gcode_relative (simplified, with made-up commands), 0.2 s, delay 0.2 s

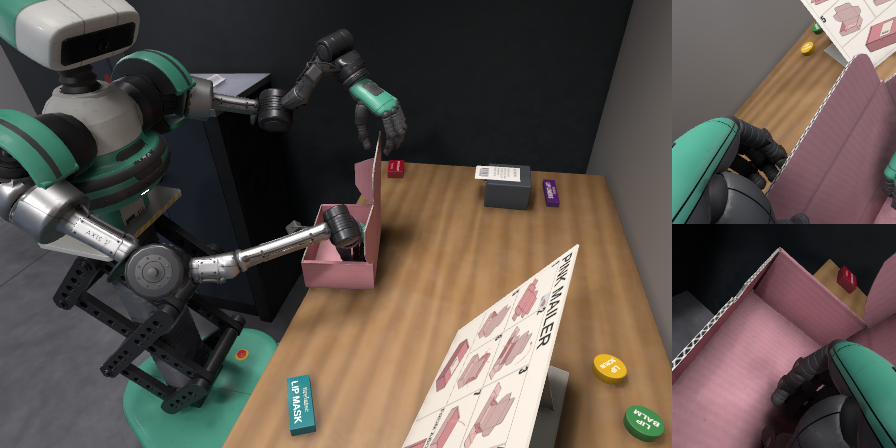R 535 61 18, 0 9 -100, -9 99 9, 19, tips 17 31 123, 21 65 125, 4 65 126, -12 66 122, -27 67 109. L 595 154 268, 0 1 -100, -93 38 0, 37, tips 15 -21 124, 21 -73 125, 4 -72 125, -13 -73 121, -27 -75 109. Base. Camera 752 -673 649, -26 78 -57, 96 25 -9

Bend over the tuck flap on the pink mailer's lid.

T1 G91 G1 X0.0 Y0.0 Z0.0 A0.0 B0.0 C0.0 S24.2
T1 M100 (thumb) -0.5 -1.2 0.5
T2 G91 G1 X-26.6 Y-2.7 Z-2.7 A0.0 B0.0 C0.0 S37.2
